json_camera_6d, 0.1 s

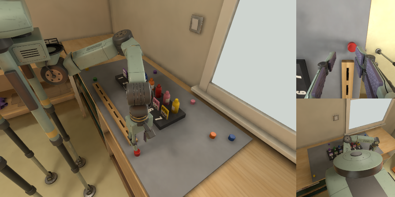R -34 174 611, -2 77 64, -84 34 -43, 45. Base. Camera 606, 2 -77 -64
{"arm": {"position": [-0.034, 0.174, 0.611], "rotation": [0.543, 0.547, -0.637, -0.840, 0.337, -0.426], "gripper": 0.045}, "base": [0.000, 0.000, 0.000]}

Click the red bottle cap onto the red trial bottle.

{"arm": {"position": [-0.046, 0.194, 0.608], "rotation": [0.543, 0.546, -0.638, -0.839, 0.334, -0.429], "gripper": 0.045}, "base": [0.000, 0.000, 0.000]}
